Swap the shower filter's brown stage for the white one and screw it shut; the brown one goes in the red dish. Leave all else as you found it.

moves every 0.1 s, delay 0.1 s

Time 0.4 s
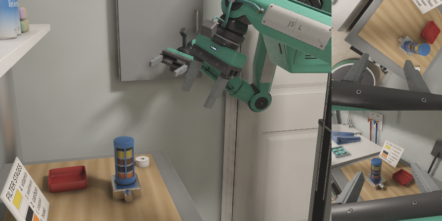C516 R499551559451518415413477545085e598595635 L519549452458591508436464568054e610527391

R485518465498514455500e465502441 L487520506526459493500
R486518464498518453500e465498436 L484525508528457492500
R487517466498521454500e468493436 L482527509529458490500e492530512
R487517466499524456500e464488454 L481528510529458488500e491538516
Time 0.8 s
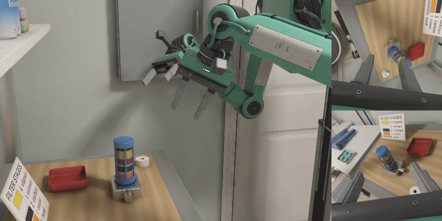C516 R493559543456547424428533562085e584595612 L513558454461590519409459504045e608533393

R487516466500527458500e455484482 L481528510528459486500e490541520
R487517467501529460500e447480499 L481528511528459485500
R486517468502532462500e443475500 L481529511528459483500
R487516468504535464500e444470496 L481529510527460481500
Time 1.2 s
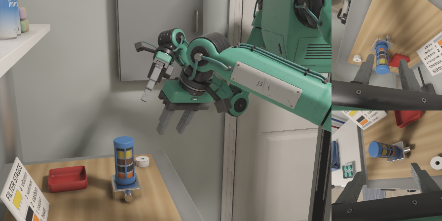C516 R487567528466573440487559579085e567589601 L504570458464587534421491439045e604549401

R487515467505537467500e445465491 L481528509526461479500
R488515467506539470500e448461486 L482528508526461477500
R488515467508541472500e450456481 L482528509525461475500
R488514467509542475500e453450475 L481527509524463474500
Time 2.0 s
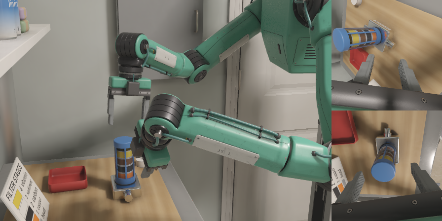C516 R475581500494599492596508528085e526553584 L486595465474575561536566434045e592576425

R497503488506519495500e494469474 L486527512521467465500
R500500496502508498500e498485487 L489527515520468464500
L492524516518469463500
L496520514516470463500
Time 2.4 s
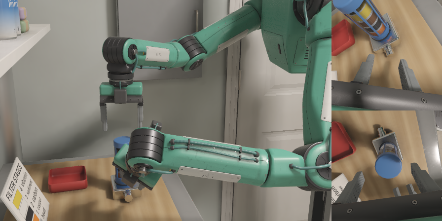C516 R474582495500600501600500505085e522539574 L480607470479566572587546483045e585582437

L498515511513473467500
L500511508510479474500
L500505504506487483500
hold
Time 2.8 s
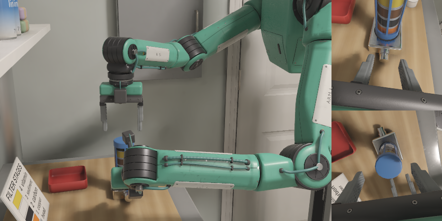C516 R474582495500600500600500505085e522539574 L479613474482561577598503521045e582585444

hold
hold
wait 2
R502498502 L502498502
L502497502
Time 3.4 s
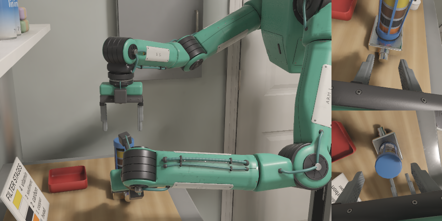C516 R474582495500600500600500505085e523539574 L479613474482561577597500523045e581585445

R502498502
R502499502
hold
R501500501 L501500501
R502505500500502500500e499497499 L499505505
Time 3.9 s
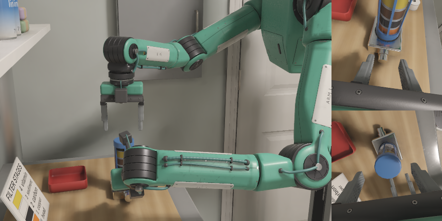C516 R474582495500600500600500505085e522540575 L479613474482561577597500523045e582586445

R502512499500504500500e498495499 L497511509
R501517499500505500500 L496516512499501500500
R501519499500507500500 L495517513
R502519500499508500500 L497516512
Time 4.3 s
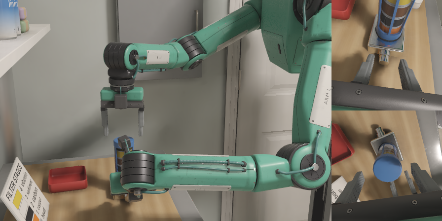C516 R474587495500600500600500501085e522539575 L478617477482561577598500522045e580586447

R502516500499507500500 L499512509
R502514501500506500500 L499509508
R502511501500504500500 L499507507
R502507501 L500504504
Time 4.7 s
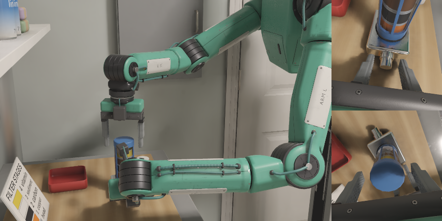C516 R474594494500600500600500490085e524542573 L476623480483562577598500522045e579587450

R501502501500501500500
hold
R502498501500500500460 L502499501500500500460
R502498502500500500460 L502499501500500500460
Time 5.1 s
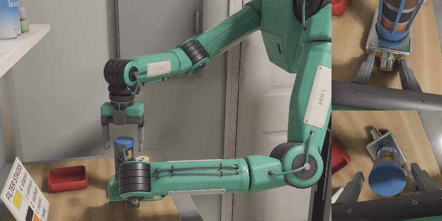C516 R474596494500600500599500488085e525542573 L476625481483562577598500522045e578587451

R502499502500500500460 L501499501500500500463
R501499502500500500490
R501499502500500500490
R501499502500500500490
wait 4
R501498501500492500500
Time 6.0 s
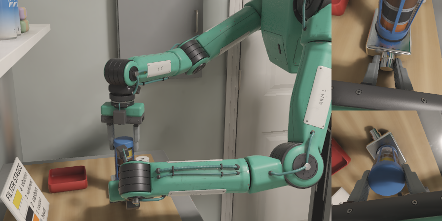C516 R474596494501600500599499488056e525542573 L476625481483562577598500522026e579587451

R501498501500482500500
R501498501500466500500
R501498501500452500500
R501498502500445500500
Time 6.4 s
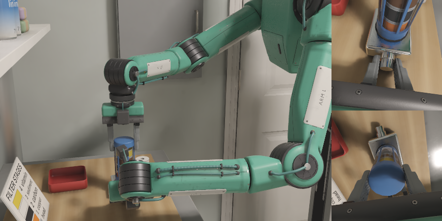C516 R474596494500600500597500522056e524541574 L476625481483562577598500522026e579587451

R501498502500445500500
R501498502501446500500
R501498502501445500500e498493498
R501498502501445500500
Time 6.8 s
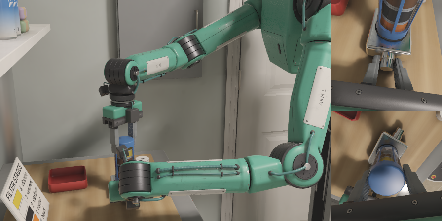C516 R474596494500600500552500585056e521538575 L476625481483562577598500522026e579587451

R501498502501445500500
R501498502501445500500
R501498502501445500500
R501499502501445501500
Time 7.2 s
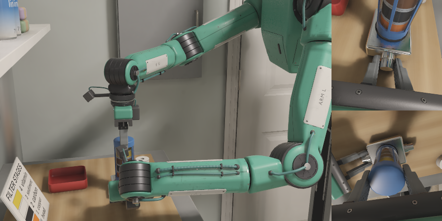C516 R474596494501600499475501597056e520536576 L476625481483562577598500522026e579587451

R501499502501445501500
R501499502502445501500
R501499502502446501500e500495496
R501499502501445501500
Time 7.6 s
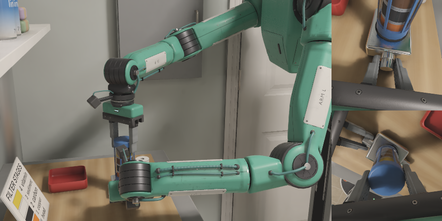C516 R474596494501600499414502550056e518532577 L476625481483562577598500522026e579587451

R501499502501445501500
R501499502501445502500
R501499502501445502500
R500499502500444501500
